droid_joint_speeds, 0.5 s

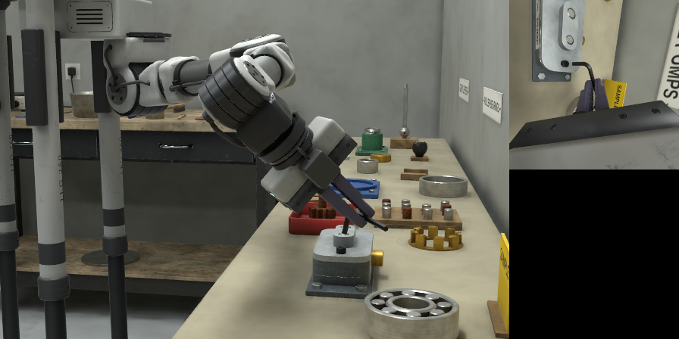R joints 32 99 102 60 -62 -107 -24, 700 -497 970, 64 35 -68, 60 32 73, 6. Torso joints 619. Base. Camera 738 -1409 1167, -18 97 -16, 98 18 0

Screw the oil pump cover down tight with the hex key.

[0.02, -0.01, 0.00, -0.03, 0.00, 0.00, 0.00, 1.00, 0.000, 0.000, 0.000, 0.000]
